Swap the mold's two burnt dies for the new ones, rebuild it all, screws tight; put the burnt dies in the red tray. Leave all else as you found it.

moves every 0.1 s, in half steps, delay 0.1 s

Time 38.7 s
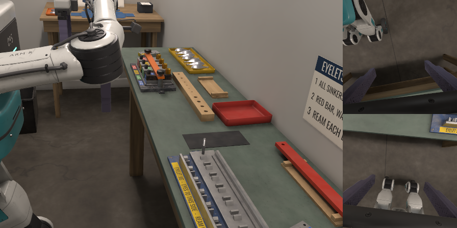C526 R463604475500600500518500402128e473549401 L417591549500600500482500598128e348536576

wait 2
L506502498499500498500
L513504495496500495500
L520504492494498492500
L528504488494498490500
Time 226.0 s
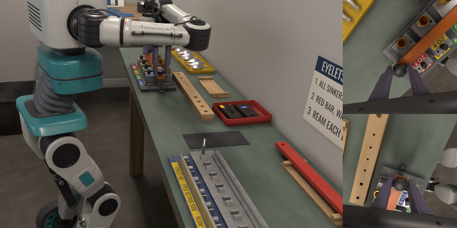C526 R499624589500600500414500449038e526565519 L481624662500600500471500404038e410549684

R500500500500384500500 L500500500500388500500
R500500500500384500500 L500500500500388500500
R500500500500386500500 L500500500500388500500e503488497
R500500500500386500500 L499500498500386500500
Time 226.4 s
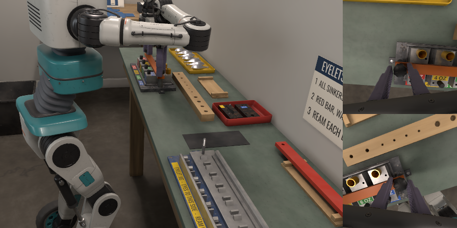C526 R499624589500600500486501401038e526565519 L482624662500600500554500416038e410547684

R500500500500384500500 L500500500500386500500
R500500500500384500500 L500500500500388500500
R500500500500384500500 L500500500500388500500e500486496
R500500500499394498500e500494504 L500500500500396500500
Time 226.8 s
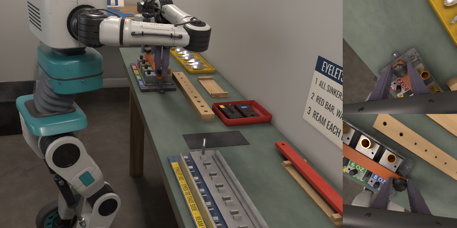C526 R499624589500600501568501427038e526566518 L481624662500600500599500487038e410545684

R500500500499434498500 L500498500500436500500
L500500500500478500500
hold
R500500500500500500500
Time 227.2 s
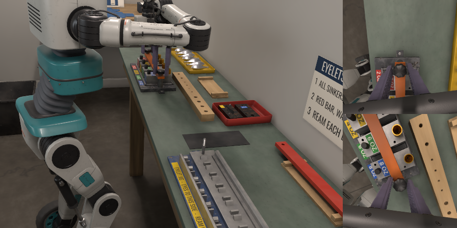C526 R499624589500600500595500470038e526565519 L481624662500600500593500537038e410544683

hold
hold
R500500500500500500462 L500500500500500500462
hold
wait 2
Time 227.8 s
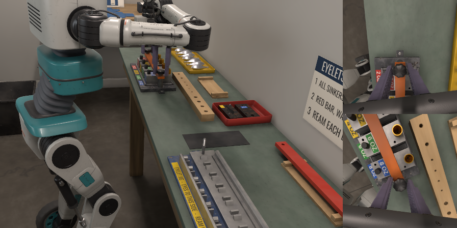C526 R499624589500600500595500470038e526565519 L481624662500600500593500536033e410544683

hold
hold
R500500500500508500500 L500500500500508500500
R500500500500546500500 L500500500500548500500
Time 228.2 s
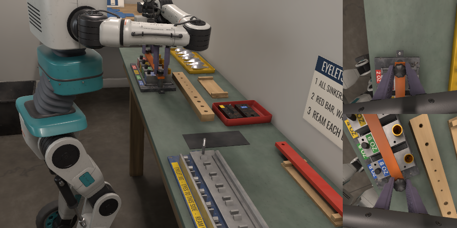C526 R499624589500600500595500470029e526565519 L482624662500600500593500536029e410544683

R500500500500586500500 L500500500500592500500
R500500500500604500500 L500500500500612500500e501504502
R500500500500608500500 L500500500500616500500
R500500500500608500500 L500500500500616500500
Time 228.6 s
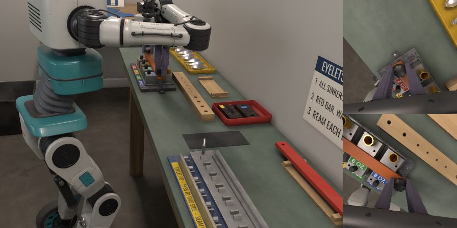C526 R499624589500600500557500418029e526565519 L482624662500600500595500468029e410545683

R500500500500606500500 L500500500500616500500
R498500501500606500500 L500500500500616500500
R499500503500608500500 L500500500500616500500
R499500503500608500500 L500500500500616500500e498500501
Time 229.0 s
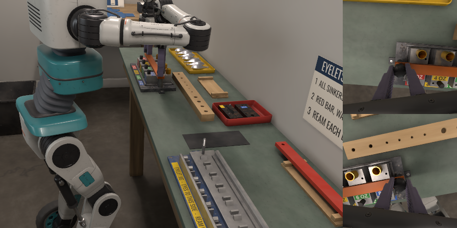C526 R500624588500600500479500402029e526565519 L482624662500600500534500406029e410548684

R499500503500608500500 L500500500500616500500
R499500503500608500500 L500500500500616500500
R499500503500608500500 L498500501500614500500
R500500504500606500500 L498500501500614500500
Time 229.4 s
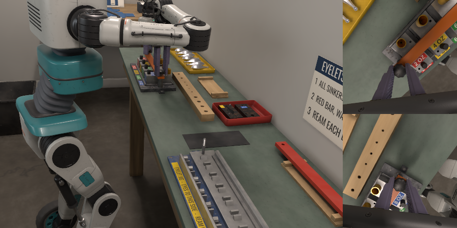C526 R499624588500600500414500449029e526565519 L482624662500600500449500414029e410549684

R502500504500606500500e500496500 L498500501500616500500
R502500504500608500500 L500500500500616500500
R502500504500608500500 L500500500500616500500
R502500504500608500500 L500500500500616500500
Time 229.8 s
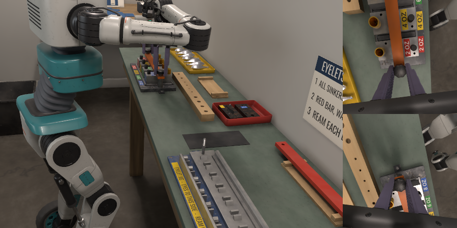C526 R499624588500600500404500529029e526565519 L482624662500600500401500485029e410550685

R502500504500608500500 L498500501500616500500
R502500504500608500500e500494504 L500500500500618500500
R503500503500610500500 L500500500500612500500e497498499
R503500503500612500500 L501500502500572500500
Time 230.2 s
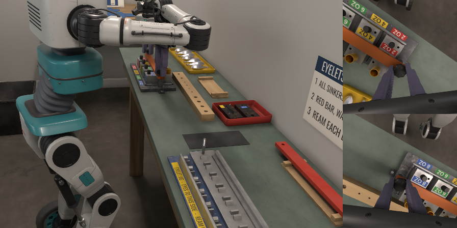C526 R499624588500600500454500589029e526565519 L482624662500600500424500565030e410553685

R503500503499606498500
R503500501499568498500
R501500502500528500500
hold
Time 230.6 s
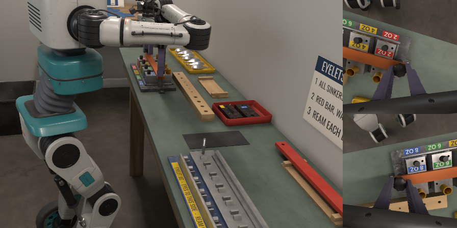C526 R499624588500600499510501599031e526565519 L482624662501600500438500579031e410552685

hold
R501500502500504500526 L497500499500504500526
hold
hold
hold
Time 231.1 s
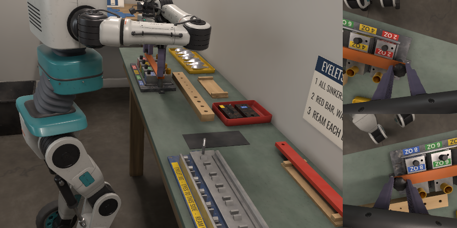C526 R499624588500600500512500599035e526565519 L482624662501600500439500579031e410552685

hold
hold
R500488500 L501484502
R500464500 L501456502
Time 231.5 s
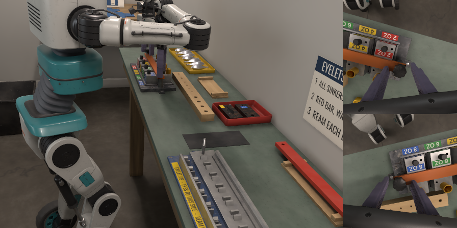C526 R499624589500600500513501599057e526565519 L481624662500600500440500580057e410552685

R496442495 L494438500
R491432489 L478434500
R484440476e499458487 L453442502
R474454463e499452472 L428454504
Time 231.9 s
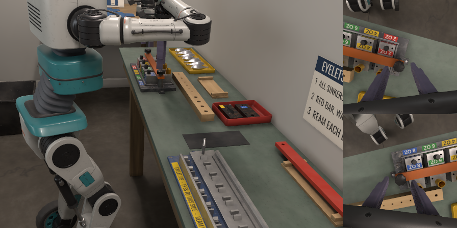C526 R499613587500600500513500599057e526559519 L479612662501600500440500580057e407548685

R466470456e500466468 L418472506
R466486456e499484472 L426486505499500503500
R478494468 L451496503
R492498486 L479500502
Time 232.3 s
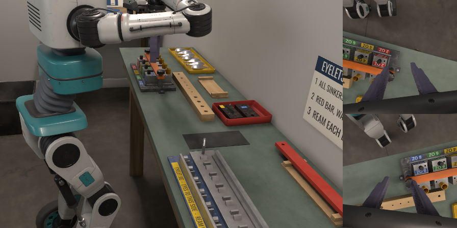C526 R492605578500600500513500599057e526552513 L463605663501600500440500580057e392546688

hold
R501502502500500500500
hold
hold
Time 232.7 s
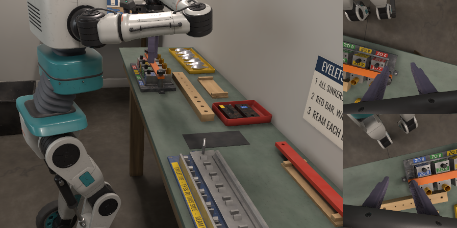C526 R491605577500600500513500599057e526551512 L460605664500600500440500580057e390547688

hold
hold
hold
hold
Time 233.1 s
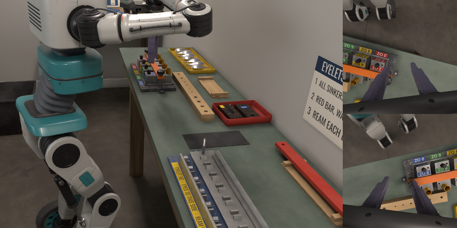C526 R491605577500600500513500599057e526551512 L460605664500600500440500580057e390547688

hold
hold
hold
hold
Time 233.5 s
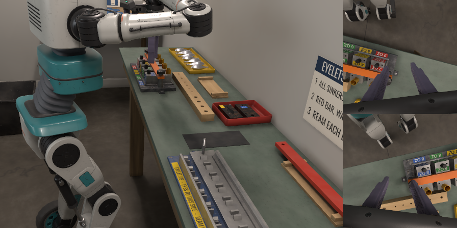C526 R491605577500600500513500599057e526551512 L460605664500600500440500580057e390547688

done
